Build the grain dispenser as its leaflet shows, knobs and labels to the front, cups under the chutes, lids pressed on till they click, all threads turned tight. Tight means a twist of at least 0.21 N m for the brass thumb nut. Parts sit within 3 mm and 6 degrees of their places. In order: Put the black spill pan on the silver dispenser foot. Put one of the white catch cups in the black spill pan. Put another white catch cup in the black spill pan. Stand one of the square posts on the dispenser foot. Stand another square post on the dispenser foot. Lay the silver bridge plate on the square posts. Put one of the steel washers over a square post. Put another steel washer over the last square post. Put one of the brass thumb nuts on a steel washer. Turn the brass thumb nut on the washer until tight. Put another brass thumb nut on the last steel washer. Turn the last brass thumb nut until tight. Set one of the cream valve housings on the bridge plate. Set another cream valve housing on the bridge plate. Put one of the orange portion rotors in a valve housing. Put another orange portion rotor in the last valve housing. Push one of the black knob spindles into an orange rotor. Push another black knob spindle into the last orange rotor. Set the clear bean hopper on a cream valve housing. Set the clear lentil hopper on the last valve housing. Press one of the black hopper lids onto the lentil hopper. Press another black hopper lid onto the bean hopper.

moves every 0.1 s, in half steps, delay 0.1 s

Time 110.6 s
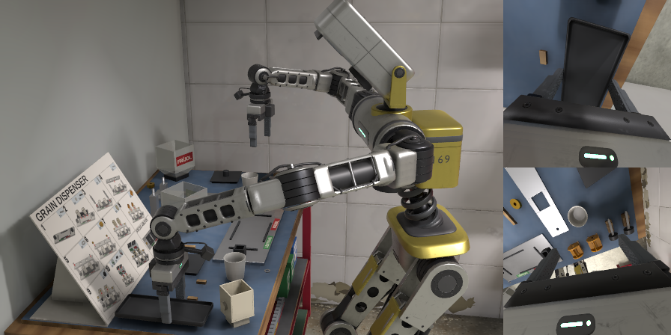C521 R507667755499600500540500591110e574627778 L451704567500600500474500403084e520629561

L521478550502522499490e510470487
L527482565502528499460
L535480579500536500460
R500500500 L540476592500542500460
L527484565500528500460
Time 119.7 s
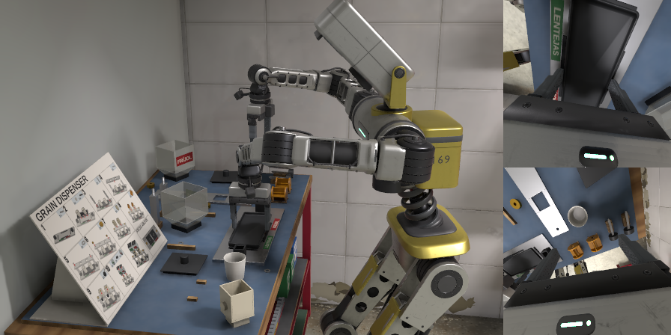C521 R507667755499600500540500591110e574627778 L496705669500600498402500521084e515624605

L499508498
L499508498
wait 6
L498506501
L500506500
L501506497
hold
hold
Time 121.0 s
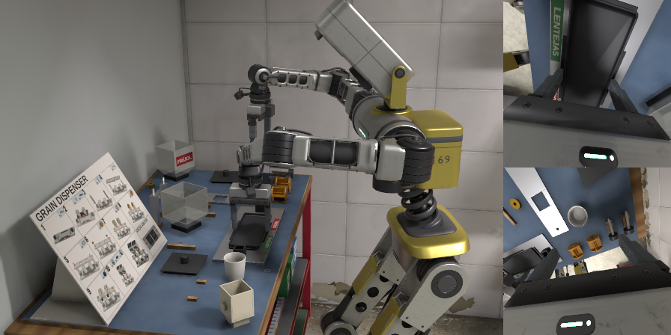C521 R507667755499600500540501591110e574627778 L496705669499600497402500521084e515624606

L500506496
L500508496
L498508494
L497506497
hold
L497508497
L495508498
L496506500
L496506501
L498506501
L503506501
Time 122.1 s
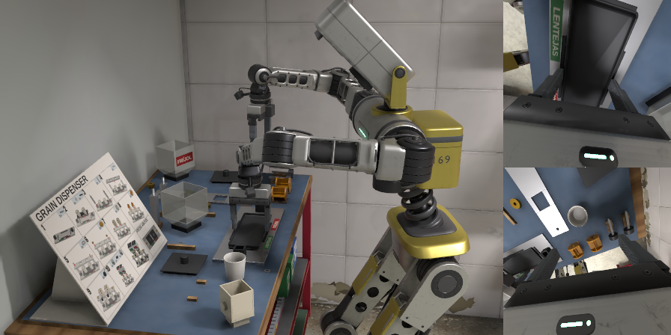C521 R507667755499600500540500591110e574627778 L496705669499600497402500522084e515624606

L504506500
L507506502
L506508500
L506506498
L505506496
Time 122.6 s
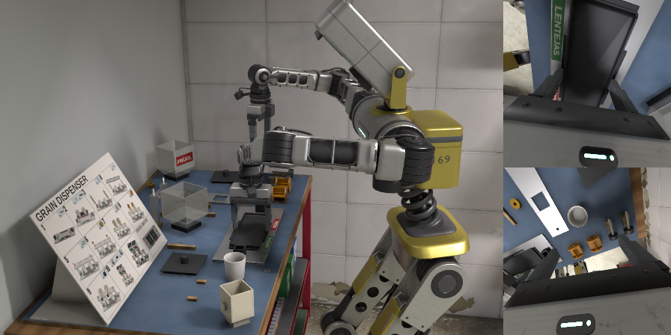C521 R507667755499600500540500591110e574627778 L497705669499600497402500521084e515624606

L504506494
L503508492
L505508490499500498500
L503508490
L503508490
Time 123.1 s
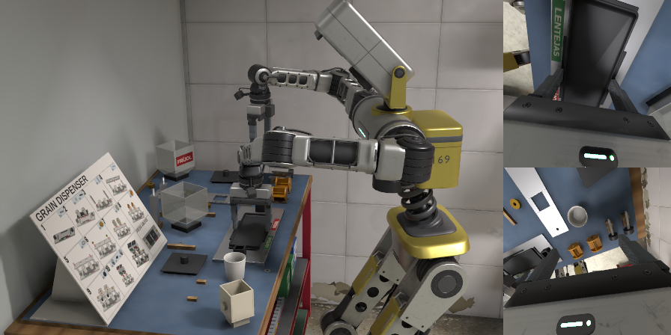C521 R507667755499600500540501591110e574627778 L497705669499600498402500522084e515624605

L500508489
L499508487
L498508488
L496508491
L496508495
L497508497
L497508499
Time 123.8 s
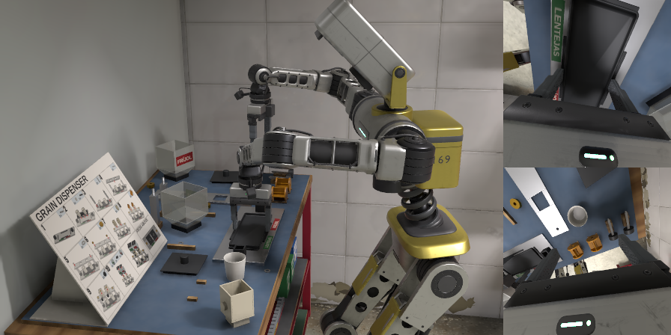C521 R507667755499600500540501591110e574627778 L497705669500600498402500522084e515624605

L498508501
L500508500
L502506499
hold
L499506503
hold
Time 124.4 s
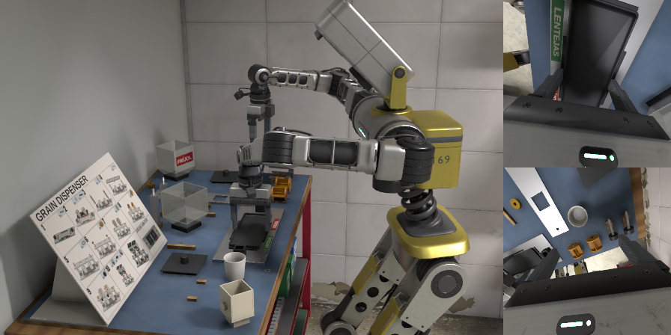C521 R507667755499600500540500591110e574627778 L496705669499600498402500522084e515624606

L498506501
L498506501
L499508503
L498506505
hold
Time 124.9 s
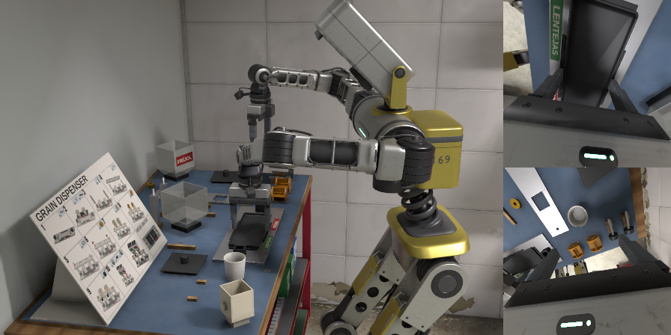C521 R507667755499600500540500591110e574627778 L496705670499600497402500521084e515624606

L501506504
L503506503
L504506505
hold
L508506505
L511506506
hold
L514506508
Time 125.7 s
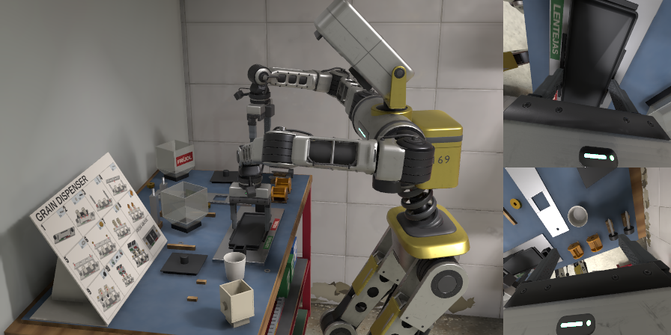C521 R506667755499600500540500591110e574627778 L496705670499600497402500521084e515624607

L516506509
L516506507
L513506506
L510504503501502497500
L507502502501504497500
L504500500
